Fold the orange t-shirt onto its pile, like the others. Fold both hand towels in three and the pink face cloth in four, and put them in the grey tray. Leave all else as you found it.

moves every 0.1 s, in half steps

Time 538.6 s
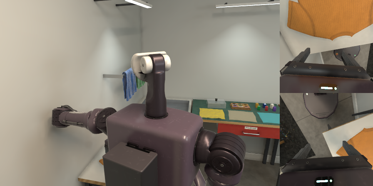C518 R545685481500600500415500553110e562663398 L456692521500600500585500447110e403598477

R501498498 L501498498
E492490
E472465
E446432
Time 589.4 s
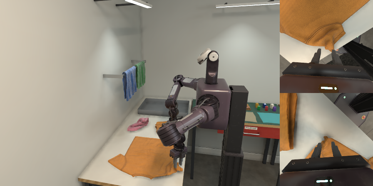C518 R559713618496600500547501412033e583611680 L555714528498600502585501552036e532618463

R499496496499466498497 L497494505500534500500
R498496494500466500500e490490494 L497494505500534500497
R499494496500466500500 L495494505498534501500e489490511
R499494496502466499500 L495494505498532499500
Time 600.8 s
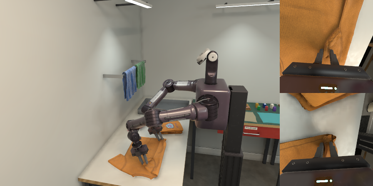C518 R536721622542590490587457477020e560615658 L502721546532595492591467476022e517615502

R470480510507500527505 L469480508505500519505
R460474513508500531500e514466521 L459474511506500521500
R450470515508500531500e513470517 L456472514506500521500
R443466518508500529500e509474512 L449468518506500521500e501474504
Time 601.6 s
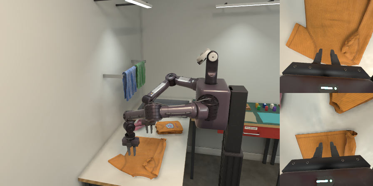C518 R512707630504600500597496474025e565603666 L479707554504600499597496475027e517606500

R465476509503500512500 L470478510503500510500
R483488505 L485488504
hold
hold
R504498499
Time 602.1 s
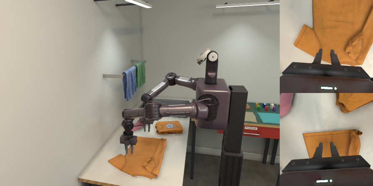C518 R508705631500600501597500474025e565602665 L475705555501600500597499475027e517604501

L504498499
hold
hold
L504498499
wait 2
L517500493500502500500
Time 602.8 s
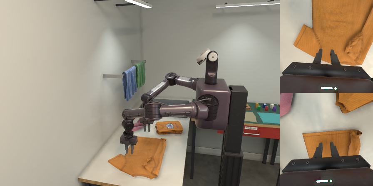C518 R508705631500600501597500474025e565602665 L476705555501600500597499474027e517604501

L534502489500504500497
L554506485500508500500
L565508480501510502500
L571508479501512502500
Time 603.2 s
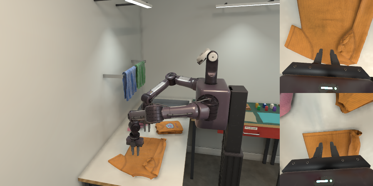C518 R509705631500600501597500474025e565602665 L488707551499600500595501468024e518604493

L571510481500512500494e506496469
L571512481499512498500
L569512479500514500496
L569516479500518500500
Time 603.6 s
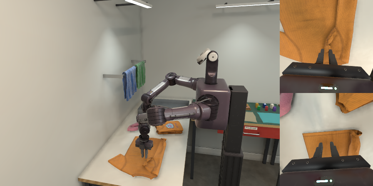C518 R508705631500600501597500474025e565602665 L503710547499600500591501458015e520604485

L568522482500520500500
L558536484500522500500
L546546488500522500500
L529544492500520500500
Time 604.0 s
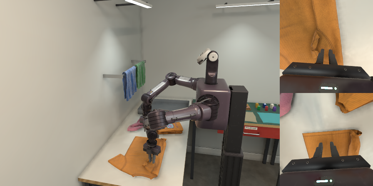C518 R509705631500600501597500474025e565602665 L515719544499600500583501444015e521608482

L514536496500514500500e496514516
L506520498500506500500
hold
hold
hold
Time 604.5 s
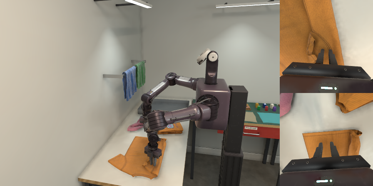C518 R508705631500600501597500474025e565602665 L516722544500600500580500440015e520610483

hold
hold
L500498500
L498498501
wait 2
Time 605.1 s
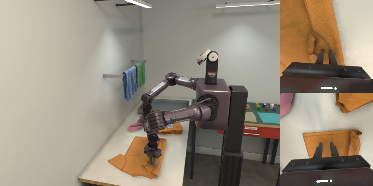C518 R508705631500600501597500474025e565602665 L515722544500600500580500440015e520610483

hold
L504500499
L502502499
L502502499
L502502499
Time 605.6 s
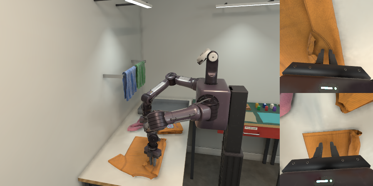C518 R508705631500600501597500474025e565602665 L515723544500600500580500440015e520610484

hold
L502500499500500500497
L502498499500500500509
L502500499
hold
L502500499500500500490
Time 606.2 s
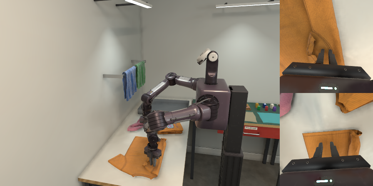C518 R508705631500600501597500474025e565602665 L515723544500600500580500440014e520610484

hold
hold
L501500502500500500510
L495500505
